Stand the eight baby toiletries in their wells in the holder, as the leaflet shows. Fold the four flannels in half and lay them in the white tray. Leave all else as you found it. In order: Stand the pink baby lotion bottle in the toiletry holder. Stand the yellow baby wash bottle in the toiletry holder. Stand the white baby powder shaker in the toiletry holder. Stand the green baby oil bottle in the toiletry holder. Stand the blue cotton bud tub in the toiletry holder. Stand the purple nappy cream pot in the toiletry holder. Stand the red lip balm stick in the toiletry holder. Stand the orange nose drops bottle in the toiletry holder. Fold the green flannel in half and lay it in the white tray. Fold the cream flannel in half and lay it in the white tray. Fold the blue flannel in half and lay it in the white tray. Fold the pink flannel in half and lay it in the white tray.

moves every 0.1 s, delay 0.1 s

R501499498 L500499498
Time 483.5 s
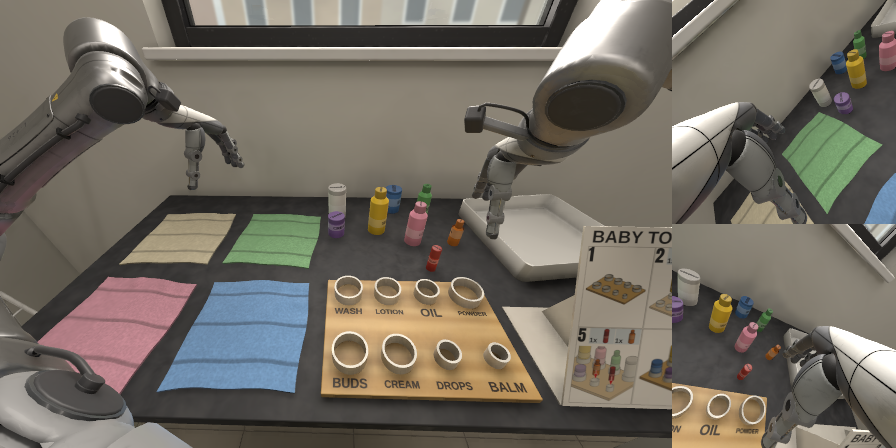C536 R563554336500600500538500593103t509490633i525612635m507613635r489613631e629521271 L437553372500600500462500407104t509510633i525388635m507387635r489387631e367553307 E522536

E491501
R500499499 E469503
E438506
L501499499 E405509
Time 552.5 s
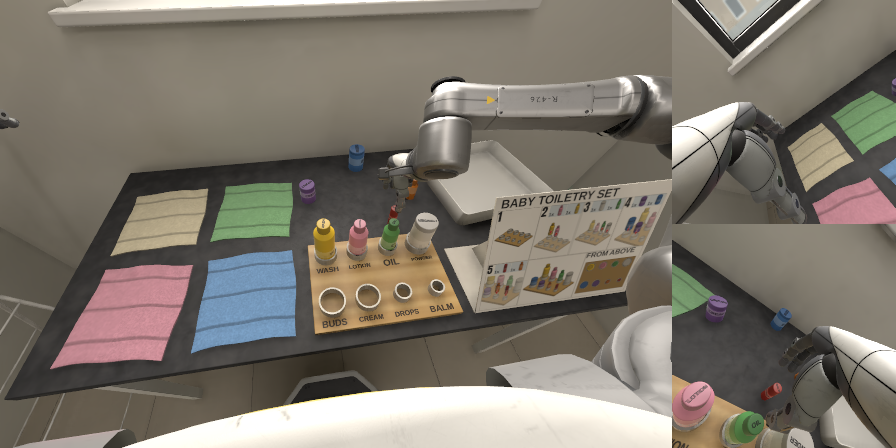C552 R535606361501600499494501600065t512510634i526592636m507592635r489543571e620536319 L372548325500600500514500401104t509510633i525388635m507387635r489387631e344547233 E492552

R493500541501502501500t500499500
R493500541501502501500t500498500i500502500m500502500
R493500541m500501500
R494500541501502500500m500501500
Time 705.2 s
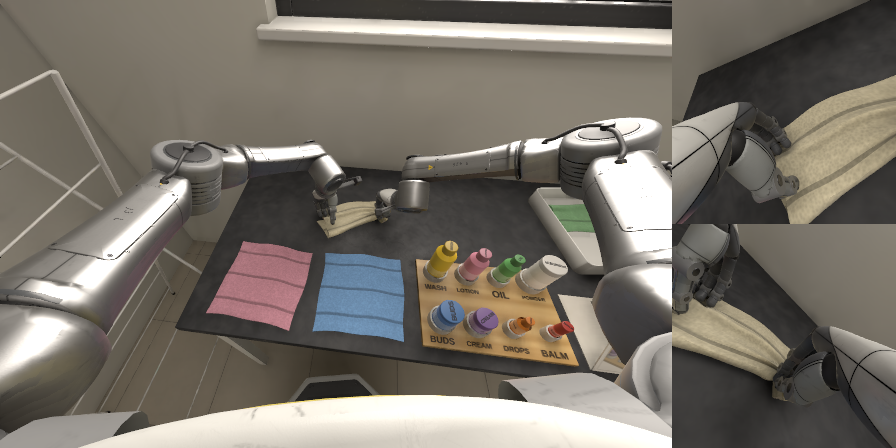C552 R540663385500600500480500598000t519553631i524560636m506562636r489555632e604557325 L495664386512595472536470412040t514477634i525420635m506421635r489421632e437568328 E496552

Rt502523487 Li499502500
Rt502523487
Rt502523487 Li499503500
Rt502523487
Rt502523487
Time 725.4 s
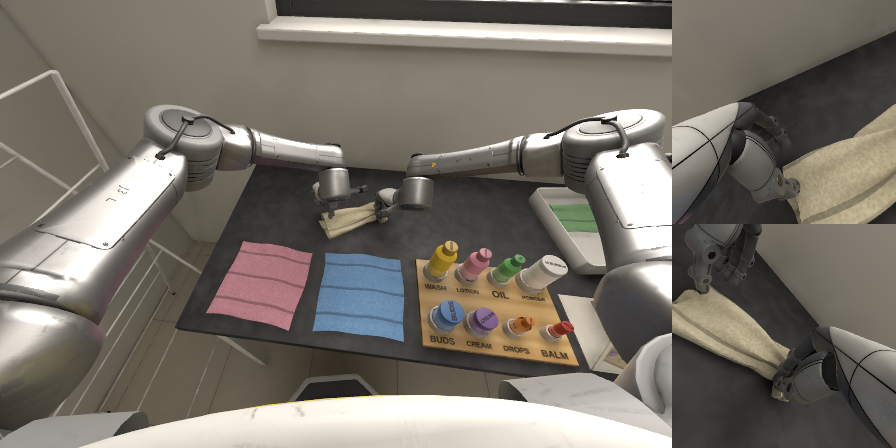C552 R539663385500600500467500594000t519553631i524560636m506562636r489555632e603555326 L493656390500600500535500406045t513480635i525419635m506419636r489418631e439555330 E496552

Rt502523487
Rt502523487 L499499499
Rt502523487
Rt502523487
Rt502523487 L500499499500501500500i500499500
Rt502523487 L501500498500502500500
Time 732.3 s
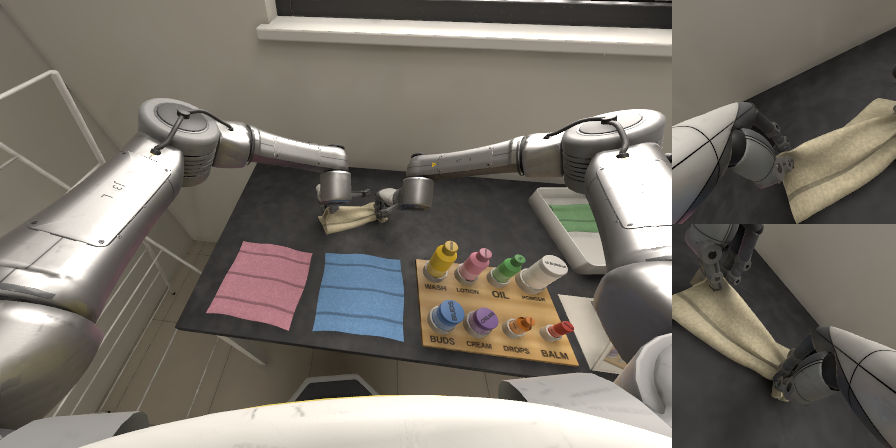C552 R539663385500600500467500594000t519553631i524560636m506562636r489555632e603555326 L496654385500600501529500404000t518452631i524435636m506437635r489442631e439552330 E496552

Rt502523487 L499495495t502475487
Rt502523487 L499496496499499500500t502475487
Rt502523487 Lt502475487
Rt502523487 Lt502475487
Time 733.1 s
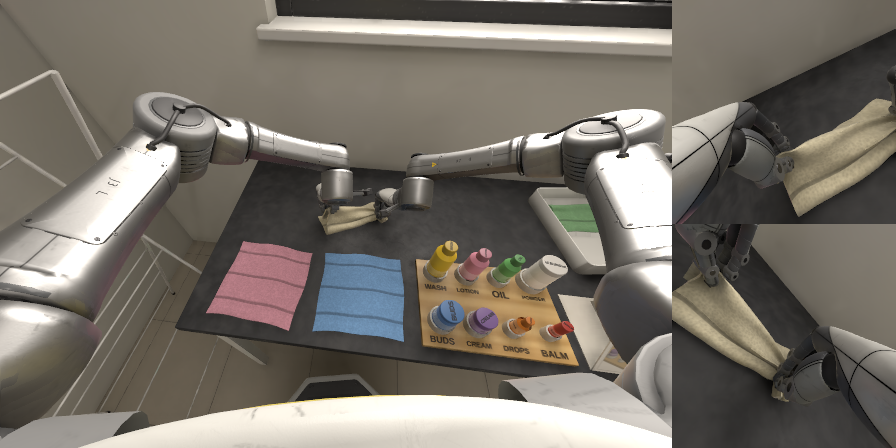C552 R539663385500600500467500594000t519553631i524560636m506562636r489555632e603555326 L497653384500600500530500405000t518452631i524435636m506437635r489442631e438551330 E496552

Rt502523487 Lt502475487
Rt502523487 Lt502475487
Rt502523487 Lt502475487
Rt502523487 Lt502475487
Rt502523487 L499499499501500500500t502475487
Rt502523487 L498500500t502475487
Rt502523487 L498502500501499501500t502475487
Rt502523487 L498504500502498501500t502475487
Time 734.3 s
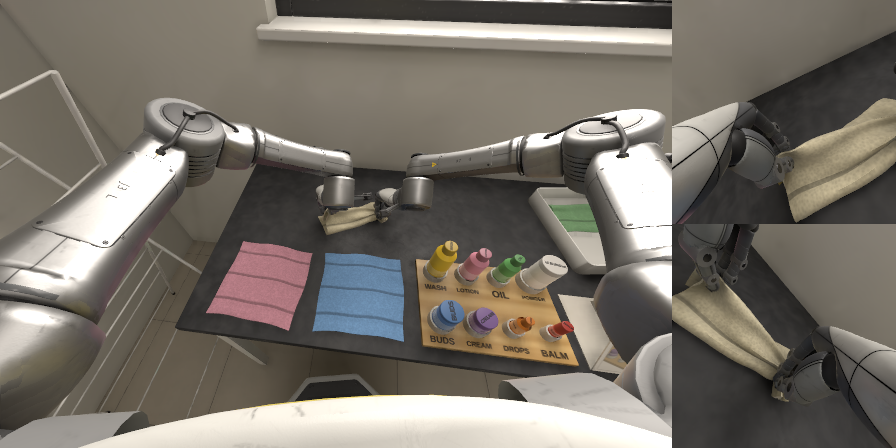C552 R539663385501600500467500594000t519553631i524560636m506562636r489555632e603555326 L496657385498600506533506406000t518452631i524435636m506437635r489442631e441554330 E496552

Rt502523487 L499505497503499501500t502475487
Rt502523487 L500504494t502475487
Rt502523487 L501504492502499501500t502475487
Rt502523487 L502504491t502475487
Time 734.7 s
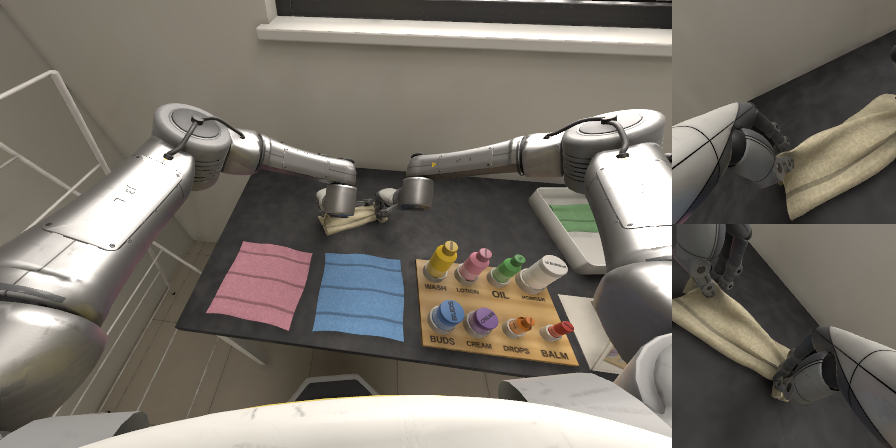C552 R539663385501600500467500594000t519553631i524560636m506562636r489555632e603555326 L496659383497600509534510406000t518452631i524435636m506437635r489442631e443555330 E496552

Rt502523487 L502504491501499500500t502475487
Rt502523487 L501504492501499500500t502475487
Rt502523487 L500504492t502475487
Rt502523487 L501504493t502475487
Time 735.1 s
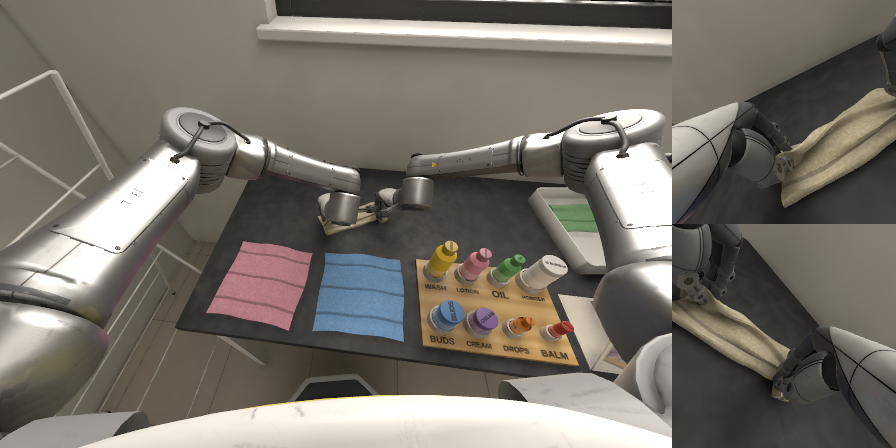C552 R539663385500600500467500594000t519553631i524560636m506562636r489555632e603555326 L497661380496599510535511407000t518452631i524435636m506437635r489442631e444557330 E496552

Rt502523487 L501503495t502475487
Rt502523487 L500501496t502475487
Rt502523487 L500500497t502475487
Rt502523487 Lt502475487
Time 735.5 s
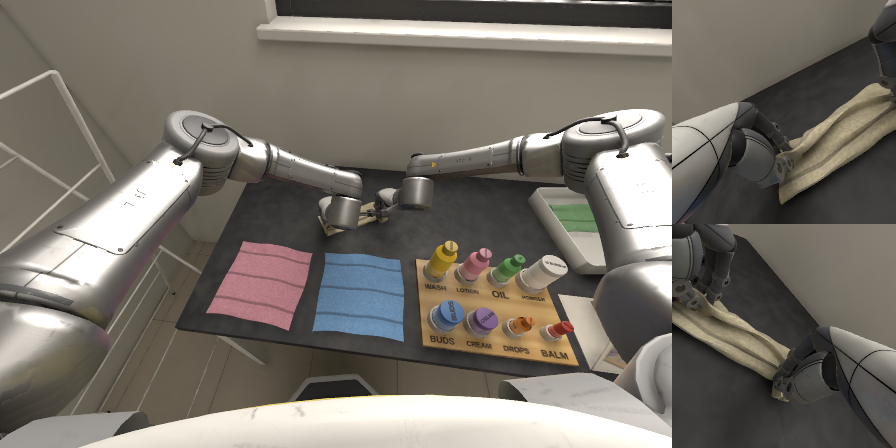C552 R539663385500600500467500594000t519553631i524560636m506562636r489555632e603555326 L497662379496599510535511407000t518452631i524435636m506437635r489442631e445558330 E496552

Rt502523487 Lt502475487
Rt502523487 Lt502475487
Rt502523487 Lt502475487
Rt502523487 Lt502478489i498520492m500509496r500499500
Rt502523487 L499499500t499493496i500508496m501500498r500491501
Rt502523487 L498498501t496516502i501492499m501488500r500481500
Rt502523487 L498498501t495527503i501485500m500486500r500479500
Rt502523487 L498498502t495530503i500483500m500484500r500486499
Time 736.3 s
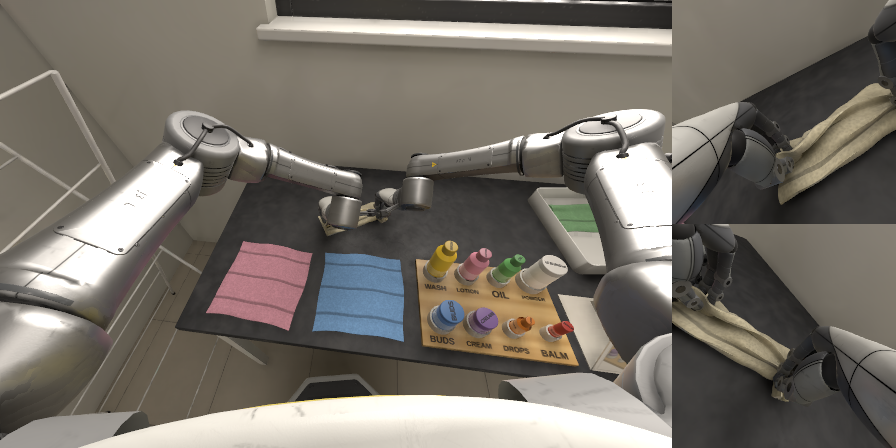C552 R539663385500600500467500594000t519553631i524560636m506562636r489555632e603555326 L497662379496599510535510407012t517459632i525431635m507430635r489428632e445557330 E496552

Rt502523487 L498498503t497516501i500490500m500492500
Rt502523487 L497497503t499505500i500498500
Rt502523487 L497497503t500499500r500499500
Rt502523487 L497498503
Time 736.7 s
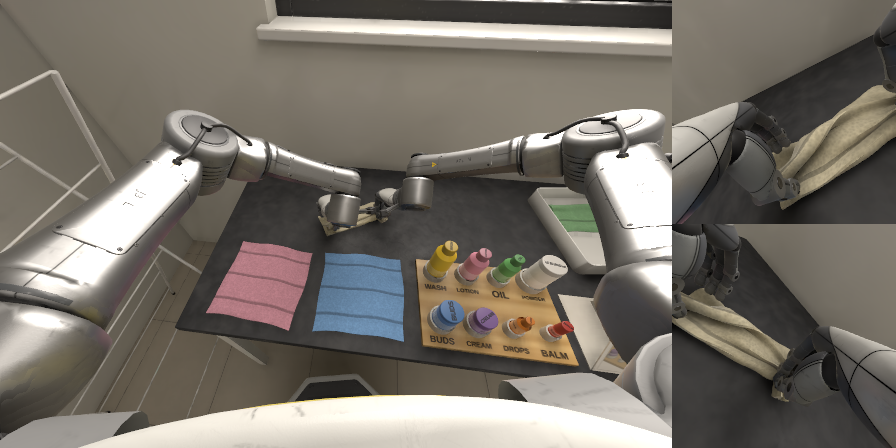C552 R539663385500600500467500594000t519553631i524560636m506562636r489555632e603555326 L497661381496599510535510407046t513481634i525418635m507419635r489419631e444557330 E496552

Rt502523487 L497498504
Rt502523487 L497498503
Rt502523487 L498497502
Rt502523487 L498496502
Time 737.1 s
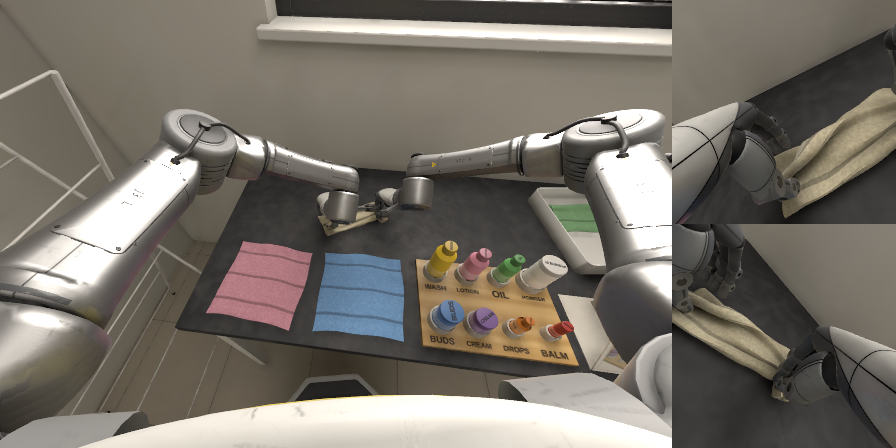C552 R539663385500600500467500594000t519553631i524560636m506562636r489555632e603555326 L496661383496599510535510407045t514480634i525419635m507419635r489418631e444557330 E496552

Rt502523487 L498495501
Rt502523487 L499493500
Rt502523487 L500491498
Rt502523487 L500489496
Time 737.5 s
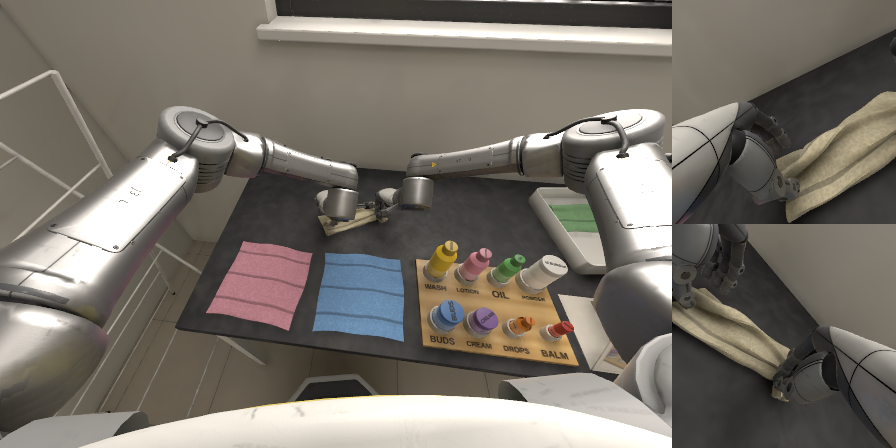C552 R539663385500600500467500594000t519553631i524560636m506562636r489555632e603555326 L496658383496599510535510407045t514480634i525419635m507419635r489418631e443555330 E496552

Rt502523487 L501488495
Rt502523487 L501489493
Rt502523487 L501492492
Rt502523487 L501494494
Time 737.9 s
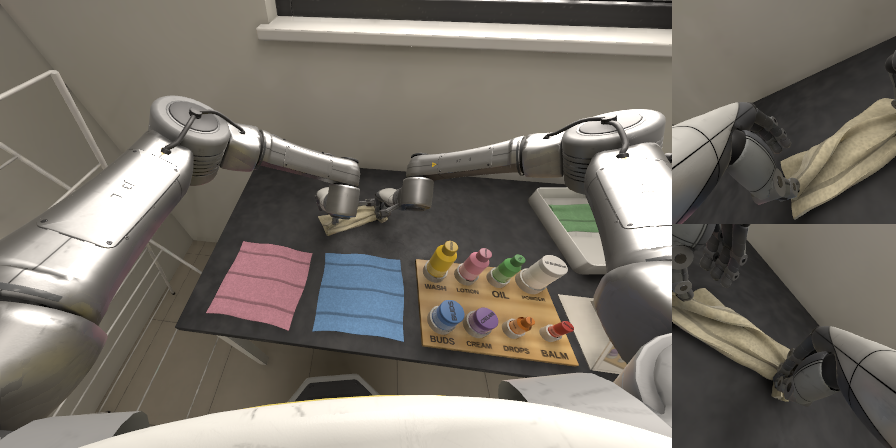C552 R539663385500600500467500594000t519553631i524560636m506562636r489555632e603555326 L496654381496599510535511407045t514480634i525419635m507419635r489418631e443552330 E496552

Rt502523487
Rt502523487 L500498498
Rt502523487
Rt502523487
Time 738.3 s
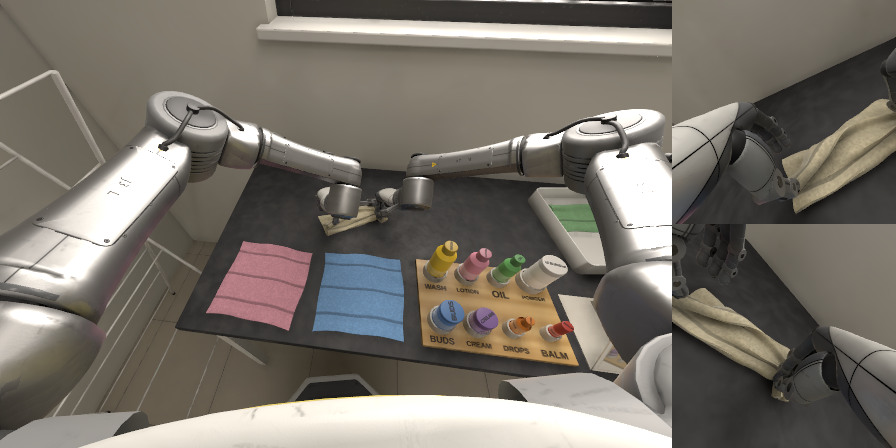C552 R539663385500600500467500594000t519553631i524560636m506562636r489555632e603555326 L497653380496599510535511407045t514480634i525419635m507419635r489418631e443551330 E496552

Rt502523487 L499500498
Rt502523487 L500500495
Rt502523487 L501500492499501500500
Rt502523487 L503499488498502499500
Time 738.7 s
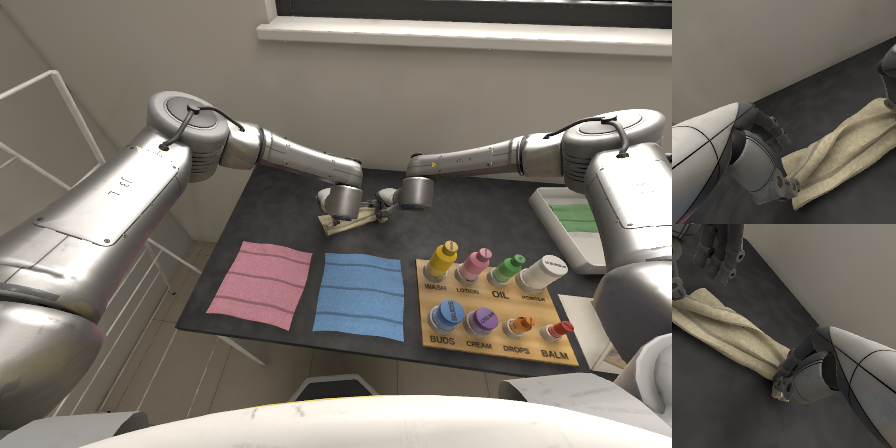C552 R539663385500600500467500594000t519553631i524560636m506562636r489555632e603555326 L498653378497600509534510406045t514480634i525419635m507419635r489418631e443551330 E496552

Rt502523487 L503500485498502499500
Rt502523487 L504500482498502499500
Rt502523487 L505501480497502499500
Rt502523487 L505501480497502499500
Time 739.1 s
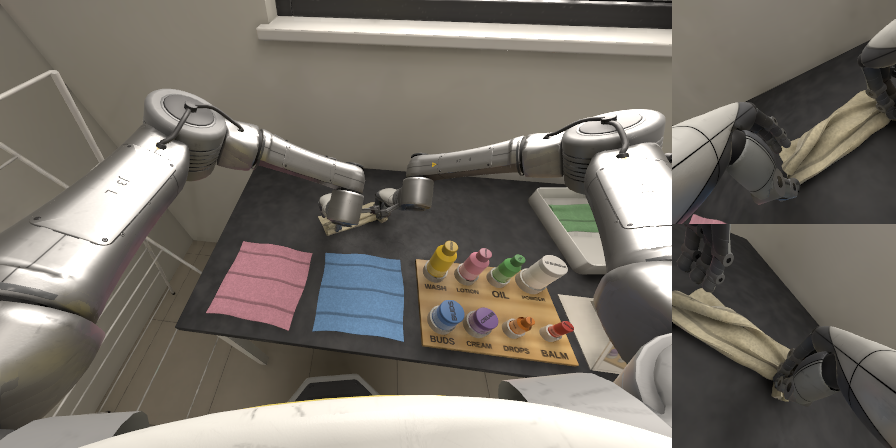C552 R539663385500600500467500594000t519553631i524560636m506562636r489555632e603555326 L500654370498600505531506405045t514480634i525419635m507419635r489418631e442550331 E496552

Rt502523487 L505501480497503499500
Rt502523487 L505500480497503499500
Rt502523487 L505502481497502499500
Rt502523487 L504506484
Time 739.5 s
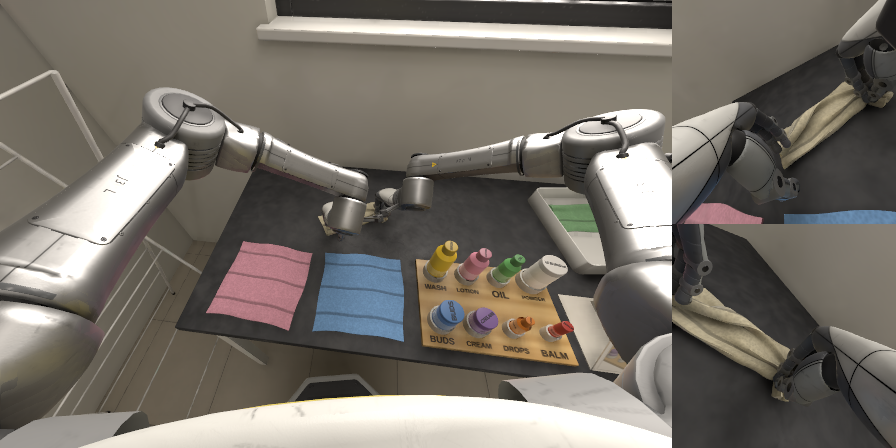C552 R539663385500600500467500594000t519553631i524560636m506562636r489555632e603555326 L503655362500600502528502404045t514480634i525419635m507419635r489418631e442550331 E496552

Rt502523487 L502509488498501500500
Rt502523487 L501511494499501500500
Rt502523487 L500511497
Rt502523487 L499508498
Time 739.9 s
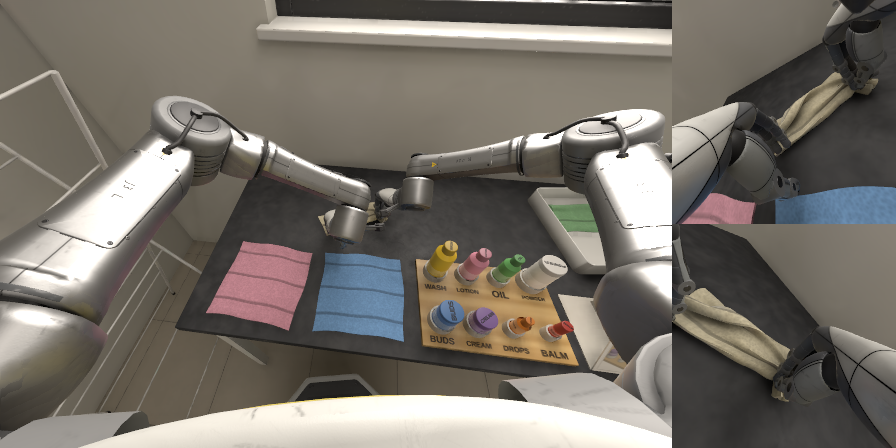C552 R539663385500600500467500594000t519553631i524560636m506562636r489555632e603555326 L503659360500600501527501404045t514480634i525419635m507419635r489418631e443554330 E496552

Rt502523487 L499505499
Rt502523487 L498502501
Rt502523487 L497500503
Rt502523487 L496499506
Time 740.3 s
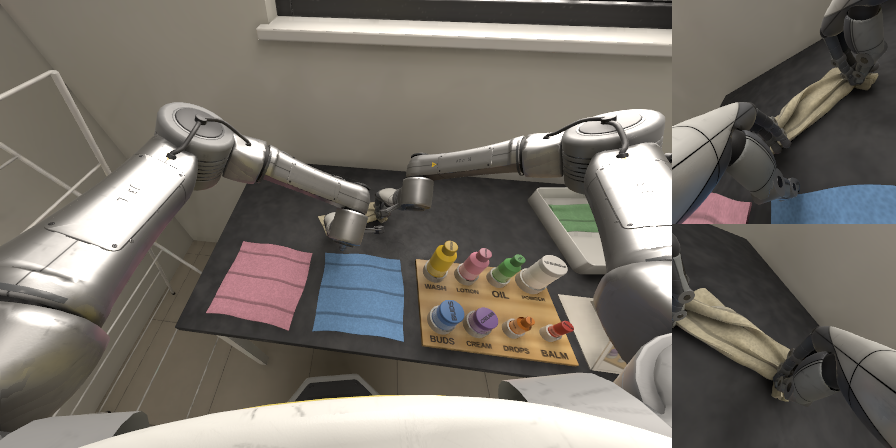C552 R539663385500600500467500594000t519553631i524560636m506562636r489555632e603555326 L503661361500600500527501404045t514480634i525419635m507419635r489418631e443555330 E496552

Rt502523487 L496499508
Rt502523487 L495499510
Rt502523487 L494499511
Rt502523487 L494500511
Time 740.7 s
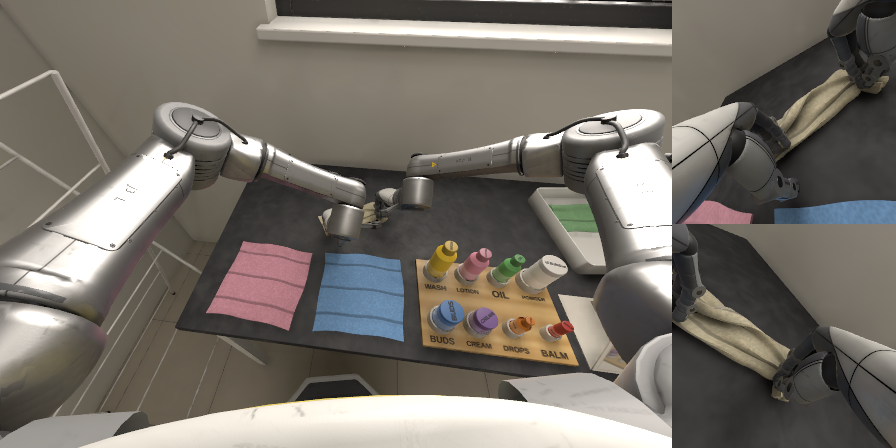C552 R539663385500600500467500594000t519553631i524560636m506562636r489555632e603555326 L501661366500600500527500404045t514480634i525419635m507419635r489418631e442555330 E496552

Rt502523487 L494500511
Rt502523487 L494499511
Rt502523487 L494499511500500499500
Rt502523487 L493499511499500499500
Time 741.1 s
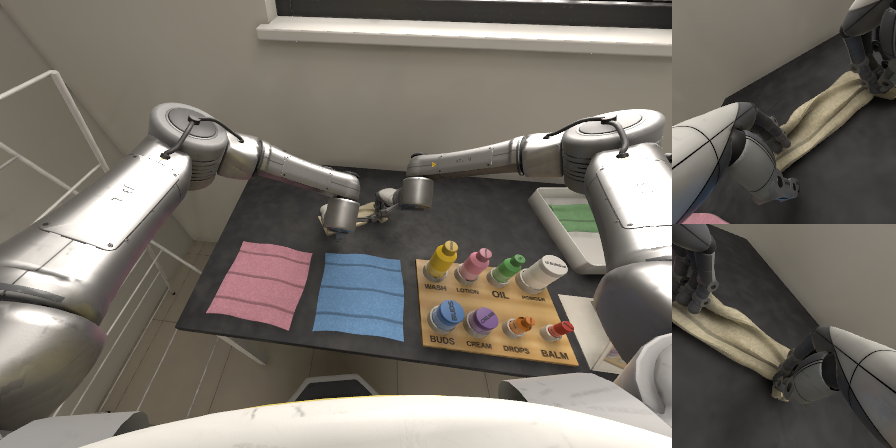C552 R539663385500600500467500594000t519553631i524560636m506562636r489555632e603555326 L498661372500600500527500404045t514480634i525419635m507419635r489418631e440555330 E496552

Rt502523487 L493499511
Rt502523487 L493499510499500500500
Rt502523487 L493499510499500500500
Rt502523487 L494499511499500499500
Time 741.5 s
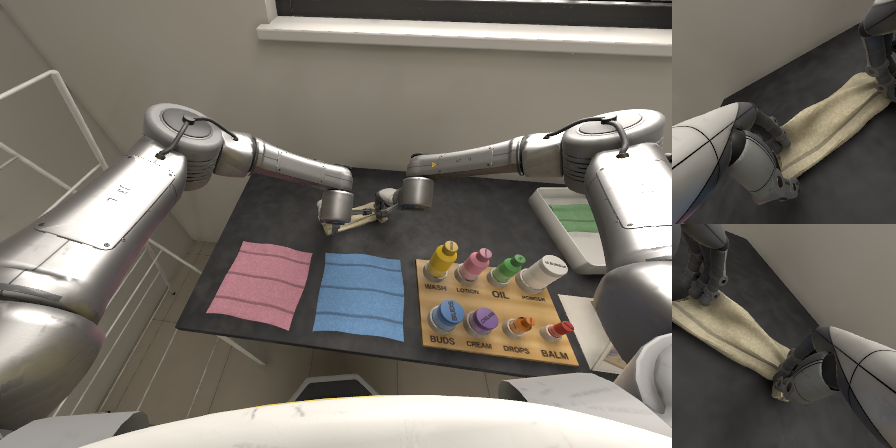C552 R539663385500600500467500594000t519553631i524560636m506562636r489555632e603555326 L496661376500600498527498404045t514480634i525419635m507419635r489418631e439555330 E496552

Rt502523487 L493499511499500499500
Rt502523487 L493498511499500499500
Rt502523487 L493498510
Rt502523487 L495499508499500500500
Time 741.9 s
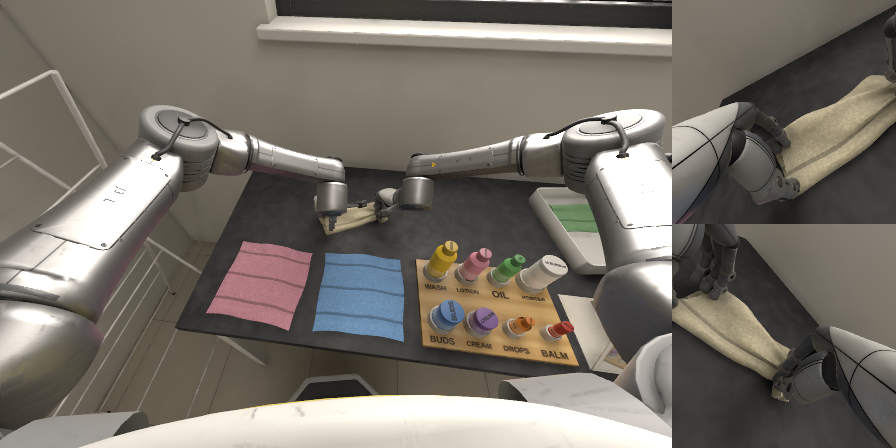C552 R539663385501600500467500594000t519553631i524560636m506562636r489555632e604555326 L494661381501600496527496404045t514480634i525419635m507419635r489418631e437556330 E496552

Rt502523487 L496499506
Rt502523487 L497499504
Rt502523487 L498499502500500499500
Rt502523487
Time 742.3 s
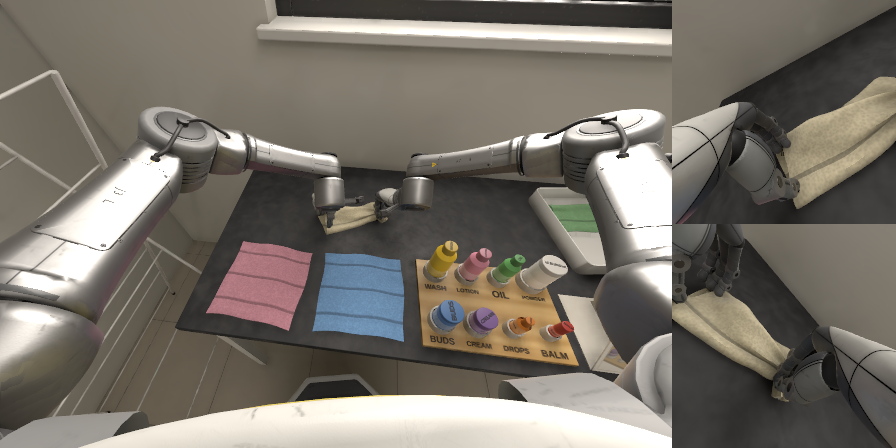C552 R539663385500600500467500594000t519553631i524560636m506562636r489555632e603555326 L493661383501600495527495404045t514480634i525419635m507419635r489418631e436556330 E496552

Rt502523487
Rt502523487
Rt502523487
Rt502523487 L499498499
Rt502523487 L500497499
Rt502523487 L501497500
